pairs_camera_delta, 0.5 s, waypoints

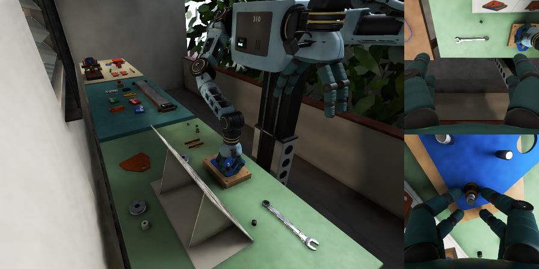R 112 143 873, 2 87 50, 99 -9 12, 25, tips 19 -21 131, 19 21 131, -19 20 131, -19 -20 131. L 226 -77 458, 2 86 50, -48 -43 76, 112, tips 19 66 131, 19 -66 131, -19 -66 131, -19 66 131. Base. Camera 620, -2 -86 -50

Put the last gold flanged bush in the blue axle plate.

R: position x=-9 y=-63 z=-10 rotation rx=-0.2 ry=-5.7 rz=-3.3 grip=+1 thumb thumb_x=+0 thumb_y=-1 thumb_z=+0 index index_x=+0 index_y=+0 index_z=+0 middle middle_x=+0 middle_y=+0 middle_z=+0 ring ring_x=+0 ring_y=+0 ring_z=+0 | L: position x=+0 y=+0 z=+0 rotation rx=-0.1 ry=+0.0 rz=+0.0 | base forward=+0 left=+0 turn_left=+0.0
